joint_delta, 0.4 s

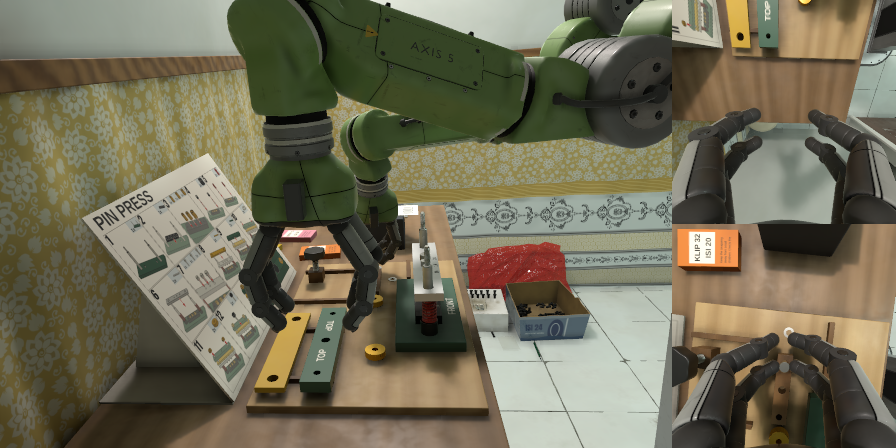R joints -17 -9 36 62 17 -112 -134, 466 -170 58, 5 -34 -94, -99 -13 0, 8, tips 18 -12 147, 18 12 146, -18 13 147, -18 -13 147. L joints 17 -6 50 68 58 -145 41, 485 320 196, 0 0 -100, -100 0 0, 52, tips 18 34 147, 18 -34 147, -18 -34 146, -18 34 147. Torso joints 828. Base. Camera 393 753 420, 14 -94 -31, -99 -12 -9

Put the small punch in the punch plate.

R482465561537542421543501t500500500i500500500m500497498r500503498 L500500500500500500500501t500501500i500500500m500500500r500500500 B500500500
